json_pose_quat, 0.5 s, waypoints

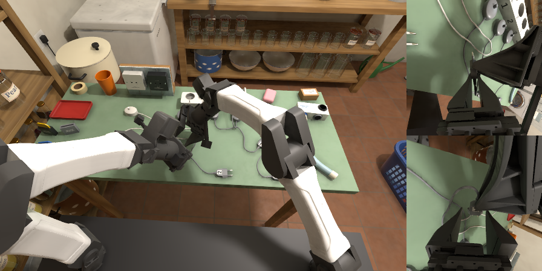R 419 106 895, -12 66 -75, 5 75 66, 52. L 397 113 905, 42 -39 -82, 58 -58 57, 13. Camera 26 4 1496, 57 3 -82, 6 -100 0
{"right": {"position": [0.419, 0.106, 0.895], "rotation": [0.064, -0.001, -0.934, -0.351], "gripper": 0.052}, "left": {"position": [0.397, 0.113, 0.905], "rotation": [0.272, 0.881, 0.367, 0.125], "gripper": 0.013}}

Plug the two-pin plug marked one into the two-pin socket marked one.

{"right": {"position": [0.412, 0.013, 0.930], "rotation": [0.060, -0.003, -0.934, -0.352]}, "left": {"position": [0.450, 0.123, 0.916], "rotation": [0.347, 0.771, 0.529, 0.072], "gripper": 0.003}}
